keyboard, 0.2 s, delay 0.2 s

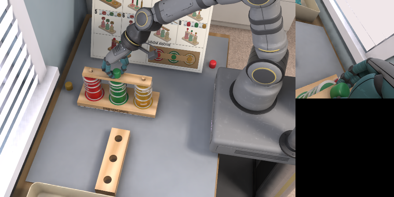R -81 916 720, 0 100 0, -96 0 -28, 17, tips 12 24 104, 20 54 105, 5 54 105. Base. Camera 1848, 1 83 56, 100 -2 0

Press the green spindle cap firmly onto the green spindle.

> r2 z5 thumb 0 -2 0 index 0 3 0 middle 0 3 0
